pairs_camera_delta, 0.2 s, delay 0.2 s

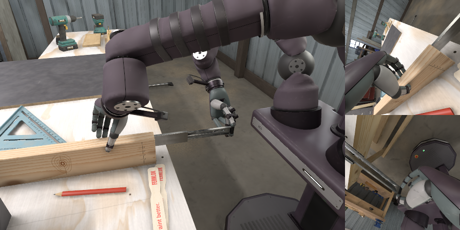R 183 31 699, 33 53 -78, 0 82 57, 4, tips 16 35 139, 17 72 140, 6 37 66, -9 37 58, -23 35 52. L -166 69 596, -36 80 49, 18 57 -80, 32, tips 15 -20 140, 21 -67 141, 4 -67 141, -12 -61 136, -27 -63 121. Camera 459, -1 -85 -53

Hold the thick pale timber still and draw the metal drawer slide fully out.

R: position x=+64 y=-8 z=+10 rotation rx=+0.0 ry=-6.5 rz=-4.4 grip=-4 thumb thumb_x=+2 thumb_y=+27 thumb_z=-12 index index_x=+2 index_y=-30 index_z=-11 middle middle_x=+0 middle_y=-1 middle_z=+0 ring ring_x=+0 ring_y=-1 ring_z=+0 little little_x=+0 little_y=+0 little_z=+0 | L: position x=+0 y=+1 z=-2 rotation rx=-0.1 ry=-0.1 rz=+0.0 grip=-15 thumb thumb_x=+2 thumb_y=-31 thumb_z=-9 index index_x=-1 index_y=+19 index_z=-7 middle middle_x=+0 middle_y=+12 middle_z=-4 ring ring_x=+0 ring_y=+0 ring_z=+0 little little_x=+0 little_y=+0 little_z=+0
